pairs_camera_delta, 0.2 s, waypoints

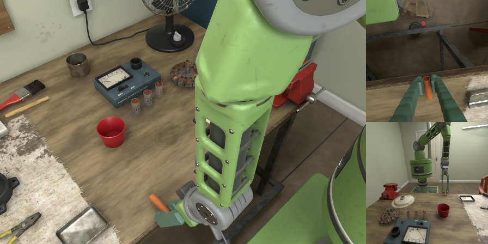R -34 233 797, -31 34 89, -75 50 -45, 20. Camera 775, 1 -66 -75

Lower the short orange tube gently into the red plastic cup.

position x=-3 y=-18 z=-14 rotation rx=-1.0 ry=+0.2 rz=+1.8 grip=-2
